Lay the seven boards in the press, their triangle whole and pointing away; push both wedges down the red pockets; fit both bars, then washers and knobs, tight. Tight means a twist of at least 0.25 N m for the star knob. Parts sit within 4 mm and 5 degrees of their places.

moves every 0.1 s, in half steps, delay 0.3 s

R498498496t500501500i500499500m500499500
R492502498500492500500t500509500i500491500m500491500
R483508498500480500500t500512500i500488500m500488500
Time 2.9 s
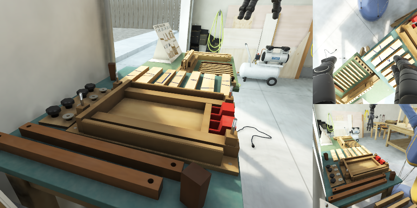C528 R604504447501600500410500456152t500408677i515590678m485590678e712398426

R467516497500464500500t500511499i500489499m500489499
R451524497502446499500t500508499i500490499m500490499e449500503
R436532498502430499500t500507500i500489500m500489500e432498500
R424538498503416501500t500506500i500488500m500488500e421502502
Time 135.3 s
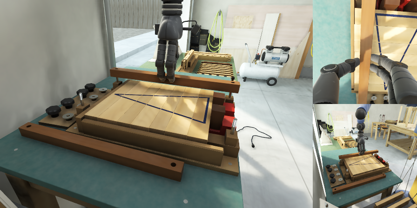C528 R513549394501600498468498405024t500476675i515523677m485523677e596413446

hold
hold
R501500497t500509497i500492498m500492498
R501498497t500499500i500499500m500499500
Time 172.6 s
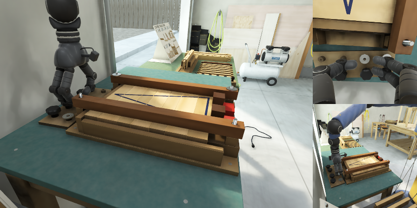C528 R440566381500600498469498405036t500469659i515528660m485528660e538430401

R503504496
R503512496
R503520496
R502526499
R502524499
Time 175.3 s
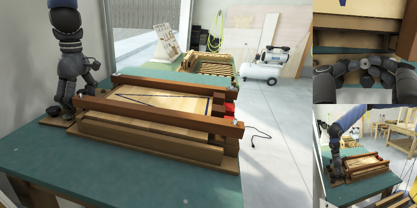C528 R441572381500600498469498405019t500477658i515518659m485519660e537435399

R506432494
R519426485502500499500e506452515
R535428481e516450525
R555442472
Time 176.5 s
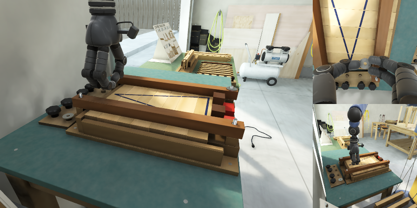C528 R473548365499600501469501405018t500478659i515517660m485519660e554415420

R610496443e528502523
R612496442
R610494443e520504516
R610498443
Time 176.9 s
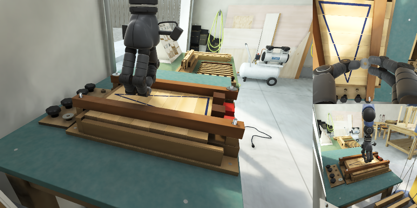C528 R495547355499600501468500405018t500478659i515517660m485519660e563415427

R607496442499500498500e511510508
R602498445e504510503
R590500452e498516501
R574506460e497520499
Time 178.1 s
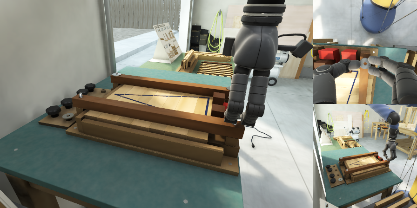C528 R545550331500600500468500405018t500478659i515517660m485519660e565422428

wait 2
R501500497
R502502499
R502504499
R501504497
R501504497
R501506497
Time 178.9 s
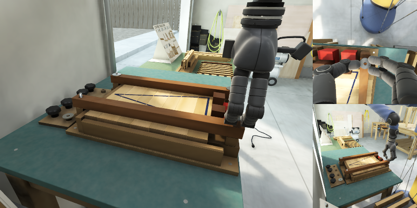C528 R545551331500600500469500405018t500478659i515517660m485519660e565423428

R501508497
R501508497
R501506497
hold
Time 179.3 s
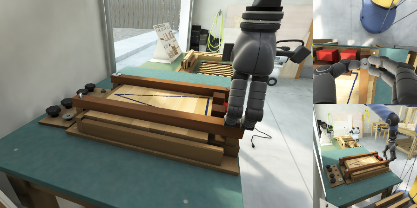C528 R546552331501600500469500405018t500478659i515517660m485519660e565425428

hold
R501498497
hold
hold
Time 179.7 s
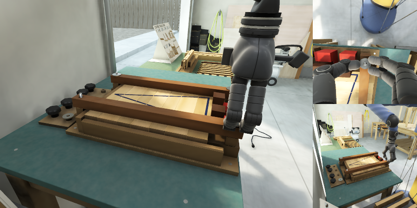C528 R546554331500600500469500405018t500478659i515517660m485519660e565426428

Ri500499500
R501496497t500501500m500499500
Rt500499500i500501500m500501500
R501496497t500497500i500502500m500502500
R501496497t500496500i500504500m500504500
R499494498t500495500i500505500m500505500
R499490498t500494500i500509500m500508500
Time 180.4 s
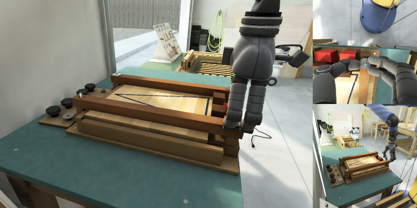C528 R546554331500600500469500405018t500478659i515517660m485519660e565426428

R498484496t500496500
R493476499
R483472502
R464472508e507472508
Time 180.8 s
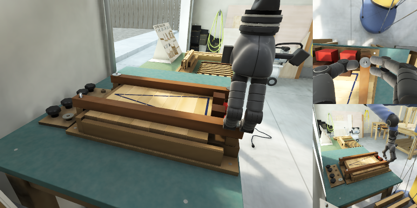C528 R545553331500600500469500405027t500473659i515522660m485523660e565425428

R442476515e505472504
R421482522e501478502
R403490527e500486500
R388498533e493492495
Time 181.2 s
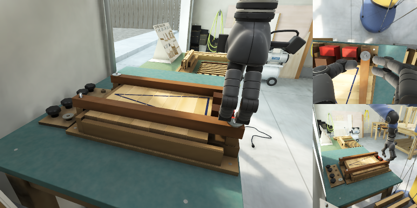C528 R541548332500600500468500405036t500470659i515528660m485529660e565420429

R381500537e486498491
R379498536499500503500e483494484
R382506534e474502478
R380502535e472504477
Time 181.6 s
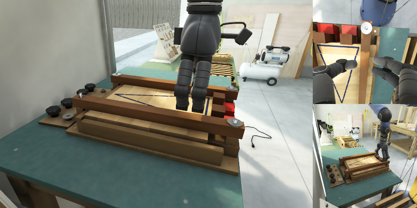C528 R523546338501600500469500405036t500470659i515528660m485529660e563416427

R377496537e466502471
R380502535e459506463
R379502536501500502500e455508458
R380502535e451510451
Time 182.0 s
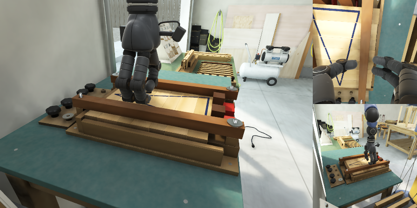C528 R492546347501600499469499405036t500470659i515528660m485529660e557415422

R382502534e448512446
R388508533
R402518528e449524439
R421534522500500504500e457530446
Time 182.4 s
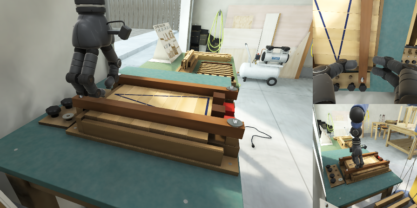C528 R468547355501600498469499405036t500470659i515528660m485529660e547416412

R441548516
R461552512
R481558503
R493544499
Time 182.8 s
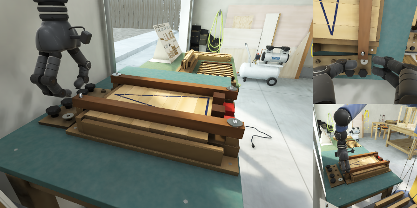C528 R444551362501600498469498405036t500470659i515528660m485529660e536421399

R501532497
R503516496503500501500
R503504496
hold
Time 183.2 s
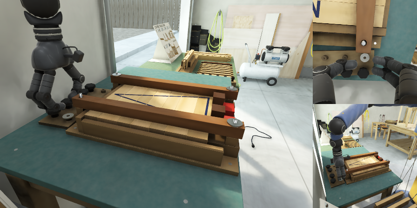C528 R436562364500600497469498405036t500470659i515528660m485529660e532429393

hold
hold
R501506497
R501514497
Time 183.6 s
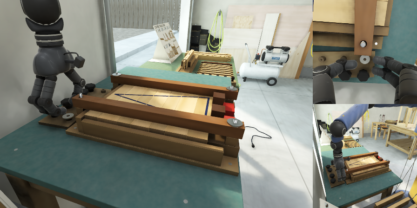C528 R436566364500600498469498405036t500470659i515528660m485529660e532431392

R501522497
R501526497
R503524496
R501516497
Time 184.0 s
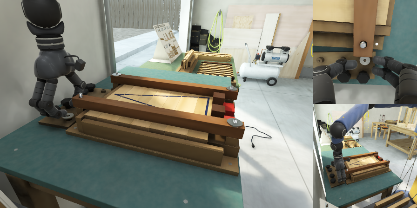C528 R436568364500600498469498405036t500470659i515528660m485529660e532432392

R501508497
hold
hold
Rt500507500i500495500m500495500
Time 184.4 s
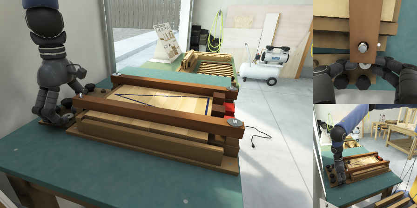C528 R436573364500600498469498405036t500470659i515528660m485529660e532436390

Rt500508500
Ri500495500m500495500
Ri500495500m500495500
Rt500497500i500495500m500495500
Ri500495500m500495500
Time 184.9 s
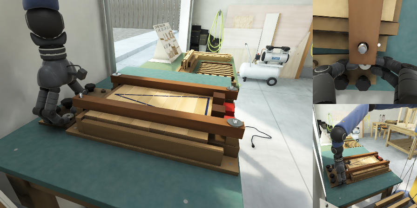C528 R436574364500600498469498405028t500475659i515525660m485525660e532436390

Rt500500499i500500499m500499499
Rt500504498i500499499
Rt500506497i500498498m500499498
Rm500498499
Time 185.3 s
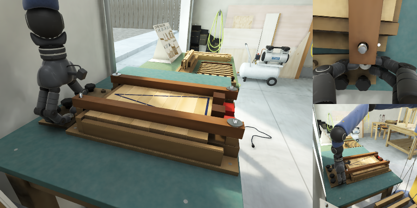C528 R436574364500600498469498405023t500474659i515520660m485520660e532436390

Rt500502500m500498500
Ri500498500
R501498497m500498500
R501494497t500501500i500498500
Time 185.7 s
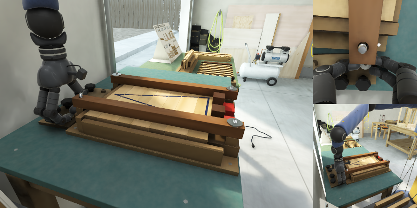C528 R436573364500600498469498405020t500478657i515519659m485520659e532436390

R501488497
R501478497t500502500m500498500
R503468496i500498500
R501452497t500503500e497468499
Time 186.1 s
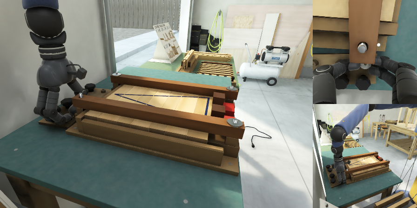C528 R436573364500600498469498405018t500478658i515518659m485519660e532436390

R502436499502500499500t500503499i500497499m500498499e498460501
R515428494e508456514
R529428491502500499500
R538438491
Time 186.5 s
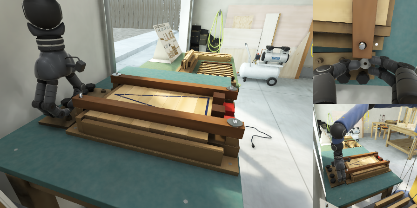C528 R436566364500600498469498405018t500478659i515518660m485519660e532431392

R542456489
R542478489
R538492491
R525502491
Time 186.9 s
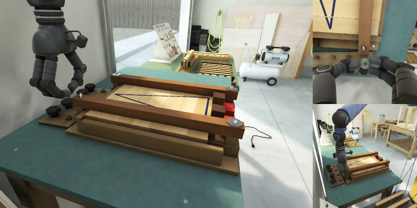C528 R442552363499600500469500405017t500478659i515518660m485519660e536420399

R512504493
R504506495
R501504497
hold
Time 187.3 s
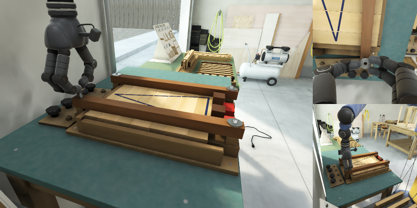C528 R450549362500600500469500405017t500478659i515518660m485519660e540418405

hold
hold
hold
hold
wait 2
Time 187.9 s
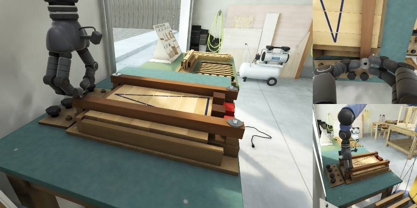C528 R450551362500600500469500405017t500478659i515518660m485519660e540419405

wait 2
R502500499
R503502501
hold
R501500497
R501504497i500496498m500498500
R501508497
R501508497
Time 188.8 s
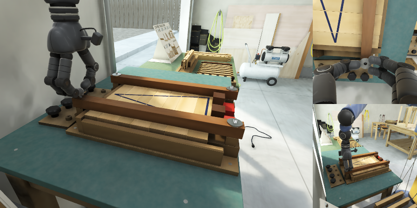C528 R450551362500600500469500405017t500478659i515518660m485519660e541419405

R501508497
hold
R501502497
hold
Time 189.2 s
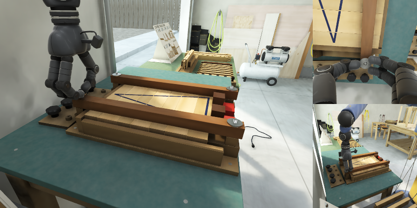C528 R450553362500600500469500405017t500478659i515517660m485518660e540421405

hold
hold
R501496497t500501500i500498499m500499500
Rt500501500i500499500m500499500
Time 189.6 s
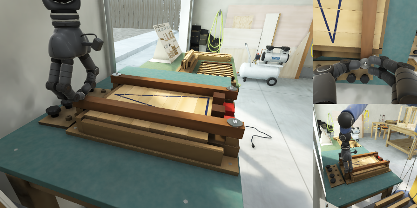C528 R450555362500600500469500405017t500478659i515517660m485518660e540422404

R501494497t500498500i500502500m500502500
Rt500497500i500503500m500503500
Rt500495500i500505500m500505500
R503494496t500492500i500509500m500509500
R501478497t500494500i500508500
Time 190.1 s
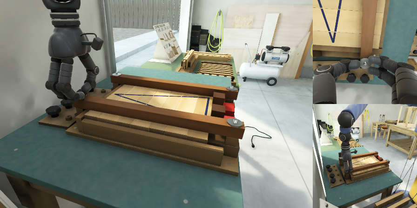C528 R450554362500600500469500405018t500478659i515518660m485518660e540421404

R501464497i500506500
R501464497t500499500
R501472497
R501484497501500497500e492490493
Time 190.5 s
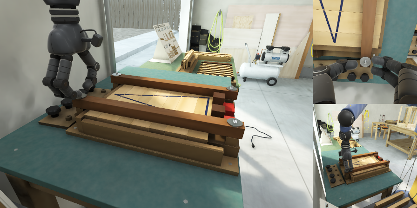C528 R450551362500600500469500405035t500470659i515527660m485527660e541420405

Rt500501500e493494490
hold
hold
hold
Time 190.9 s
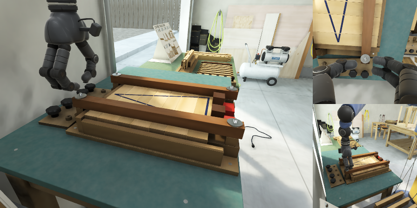C528 R450546362501600500469500405037t500469659i515528660m485528660e541416405

Rt500493507i500507507m500507507
Rt500474517i500526517m500526517
Rt500458519i500548518m500548518
Rt500452510i500551509m500551509
Rt500468502
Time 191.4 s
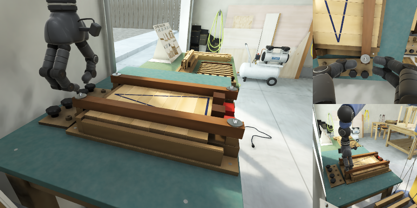C528 R450547362501600500469500405045t500466664i515533665m485533665e541416405

Rt500482498m500516498
Rt500491498i500506499
hold
Rt500504499i500495500m500496500
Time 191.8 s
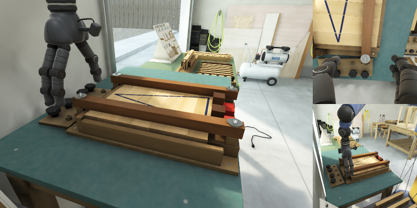C528 R450547362501600500469500405145t500417679i515585679m485585679e541416405

R499496498500496500500t500511500i500487501m500488500
R496496500500492500500t500511500i500488500
R491496500500486500500t500509499i500489499m500490499
R488496499500480500500t500507499i500490499m500490499
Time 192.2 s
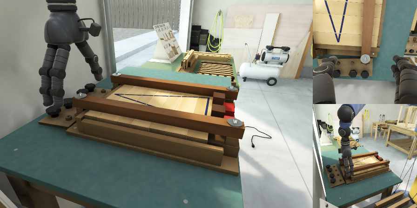C528 R450547362501600500469500405152t500410677i515589678m485589678e541416405

R487496500501474502500t500506500i500489500m500489500
R485496501501470502500t500506500i500488500m500488500
R483496502500468500500t500507500i500488500m500488500
R483496502500470500500t500508500i500488500m500488500
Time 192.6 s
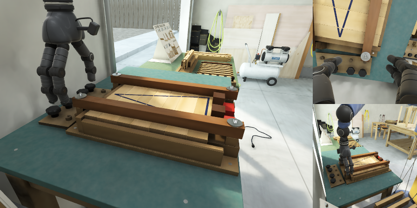C528 R448546363501600500479500402127t500424677i515572678m485574678e539415403

R485496501500470500500t500508500i500488500m500488500e483488477
R483496502501468502500t500508500i500488500m500488500e484488475
R483494502501468502500t500509500i500488500m500488500
R485496501500470500500t500509500i500488500m500488500
